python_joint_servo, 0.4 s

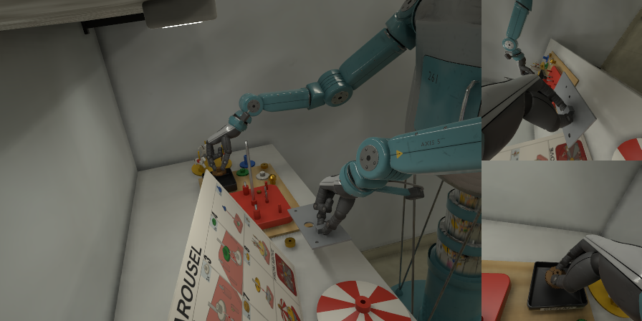R joints 46 22 -24 60 37 -49 34, 670 -246 879, 14 45 -88, 95 -30 0, 3, tips 15 34 124, 16 59 125, 6 45 63. L joints 93 50 -119 114 54 -22 -6, 457 143 902, 37 5 -93, -12 99 0, 3, tips 15 -34 124, 16 -59 125, 6 -45 63. Torso joints 347. Base. Camera 624 678 1338, -3 -90 -44, -99 9 -13
right.servo_j([0.811, 0.380, -0.425, 1.055, 0.649, -0.863, 0.595])
right.gripper.move(0.003)
right.move_thumb(0.015, 0.034, 0.124)
right.move_index(0.016, 0.059, 0.125)
right.move_middle(0.006, 0.045, 0.063)
left.servo_j([1.622, 0.871, -2.074, 1.983, 0.949, -0.393, -0.111])
left.gripper.move(0.003)
left.move_thumb(0.015, -0.034, 0.124)
left.move_index(0.016, -0.059, 0.125)
left.move_middle(0.006, -0.045, 0.063)
torso.move(0.347)
base.move(0.000, 0.000, 0.000)

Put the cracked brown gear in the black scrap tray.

right.servo_j([0.844, 0.357, -0.425, 0.926, 0.684, -0.789, 0.516])
right.gripper.move(0.000)
right.move_thumb(0.016, 0.043, 0.121)
right.move_index(0.017, 0.050, 0.123)
left.servo_j([1.623, 0.871, -2.074, 1.983, 0.951, -0.391, -0.112])
left.gripper.move(0.000)
left.move_thumb(0.016, -0.041, 0.122)
left.move_index(0.016, -0.051, 0.123)
